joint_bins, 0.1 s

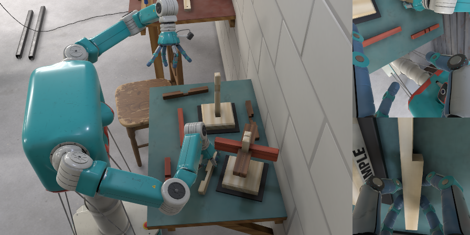R joints 63 32 -65 91 52 -85 -37, 517 -118 20, 28 -4 -96, -25 96 -11, 30, tips 0 -19 121, 24 0 123, 0 24 123, -20 0 121. L joints 76 55 -32 101 -65 97 -1, 419 150 347, -11 -53 -84, 37 -81 46, 60, tips 0 37 123, 90 0 114, 0 -36 123, -92 0 112. Torso joints 408. Base. Camera 307 -960 1252, 7 67 -74, 98 -19 -8

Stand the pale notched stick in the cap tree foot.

130 128 132 129 133 124 131 30 128 128 128 128 128 128 128 128 128 128 128 128 128 128 128 128 128 128 128 121 128 128 128 128 128 128 128 128 128 128 128 128 128 128 128 128
